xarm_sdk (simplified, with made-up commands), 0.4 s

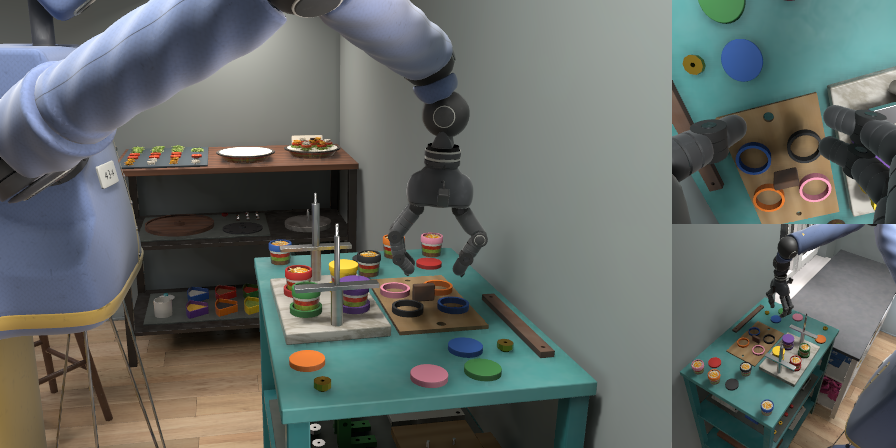R 730 -182 136, -3 2 -100, -97 23 3, 65, tips 0 -44 172, 15 43 173, -15 43 173. Base. Camera 454 -1282 530, 9 96 -27, 100 -9 0
arm.set_servo_cartesian([729.6, -182.4, 136.2, 178.1, 0.6, -103.5])
arm.set_gripper_position(363)
arm.move_thumb(0.0, -44.3, 171.7)
arm.move_index(15.2, 43.2, 173.3)
arm.move_middle(-15.2, 43.2, 173.4)
base.move(0.0, 0.0, 0.0)

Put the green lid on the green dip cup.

arm.set_servo_cartesian([765.4, -264.1, 96.5, 177.6, 0.3, -115.9])
arm.set_gripper_position(368)
arm.move_thumb(0.0, -44.5, 172.0)
arm.move_index(15.2, 42.9, 173.2)
arm.move_middle(-15.2, 43.1, 173.4)
base.move(0.0, -0.1, 0.0)
